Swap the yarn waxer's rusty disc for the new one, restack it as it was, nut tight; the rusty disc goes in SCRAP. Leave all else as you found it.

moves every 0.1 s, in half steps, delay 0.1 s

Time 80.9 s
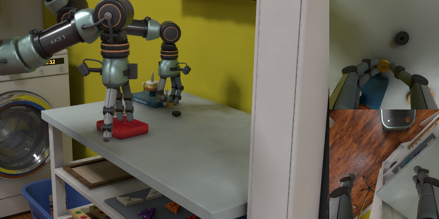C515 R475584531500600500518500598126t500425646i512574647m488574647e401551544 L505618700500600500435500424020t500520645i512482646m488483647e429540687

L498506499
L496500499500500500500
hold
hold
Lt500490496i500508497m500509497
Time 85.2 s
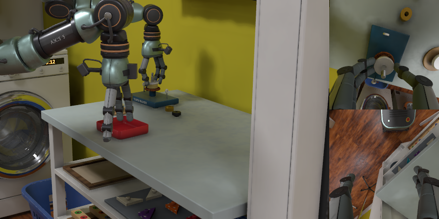C515 R475584531500600500518500598126t500425646i512574647m488574647e401551544 L490604730500600500435500424038t500528646i512473647m488473647e414531711

L497494498
L497480498m500513497
L497462500
L497448500
L498444496
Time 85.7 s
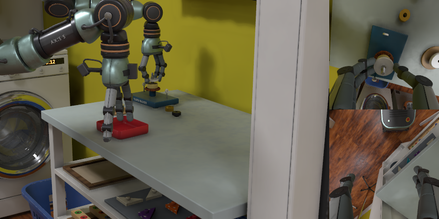C515 R475584531500600500518500598126t500425646i512574647m488574647e401551544 L490599731500600500435500424036t500527645i512474646m488474647e412529714

L501452491
L505466482
L515486464
L525504444
L532524430
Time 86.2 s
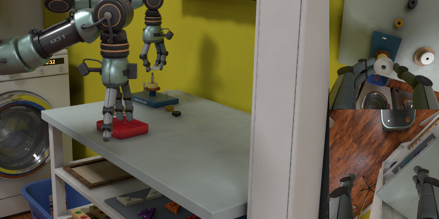C515 R475584531500600500518500598126t500425646i512574647m488574647e401551544 L494591723500600500435500424036t500527645i512474646m488474647e415529713

L535540422
L536552420
L534556426
L528560439
L519560452
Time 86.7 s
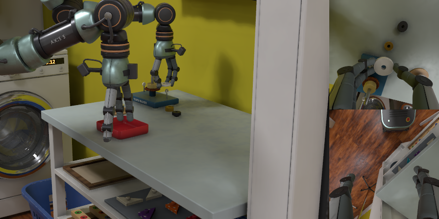C515 R475584531500600500518500598126t500425646i512574647m488574647e401551544 L503604705499600500435500424036t500527645i512474646m488474647e425539694

L509554472
L502542490
L498528499
L497518498
L498508499
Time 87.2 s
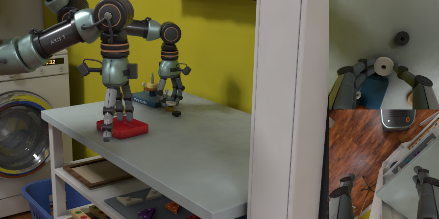C515 R475584531500600500518500598126t500425646i512574647m488574647e401551544 L505617700500600500435500424036t500527645i512474646m488474647e429540687

hold
hold
hold
Lt500493498i500505499m500506498
Lt500500501i500501500m500501500
Lt500502500i500498500m500498500
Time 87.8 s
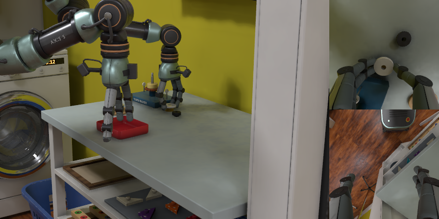C515 R475584531500600500518500598126t500425646i512574647m488574647e401551544 L505617700500600500435500424039t500529646i512474646m488473647e429539687

Lt500502500i500497500m500497500
Lt500503499i500496500m500496500
L496494499t500508500i500492500m500492500
L496476499t500509500i500491500m500491500
L496456502i500492500
L491444513t500504500
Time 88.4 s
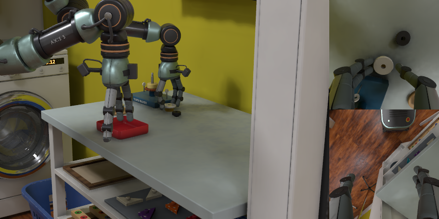C515 R475584531500600500518500598126t500425646i512574647m488574647e401551544 L505614701500600500435500424055t500537645i512465646m488464647e427540689

L483438527
L476434544
L468438556
L463448567
L460456575
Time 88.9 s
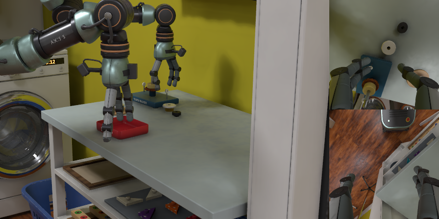C515 R475584531500600500518500598126t500425646i512574647m488574647e401551544 L499597714500600501435500424060t500539645i512462646m488462647e419535704

L460462575
L462466571
L471474553
L480482532
L490492515
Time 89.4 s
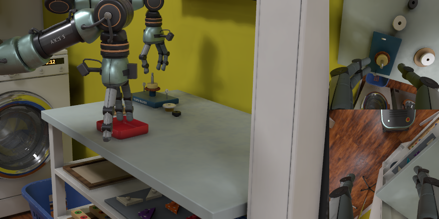C515 R475584531500600500518500598126t500425646i512574647m488574647e401551544 L491590729500600500435500424060t500539645i512462646m488462647e412526717

L496500502
hold
hold
hold
L496498499
hold
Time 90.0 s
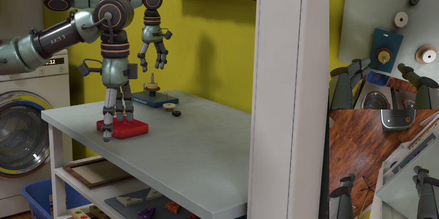C515 R475584531500600500518500598126t500425646i512574647m488574647e401551544 L490591731500600500435500424060t500539645i512462646m488462647e412526717

hold
hold
L500514497t500495500i500505500m500505500
L500532497
L498540496t500495500i500505500m500505500
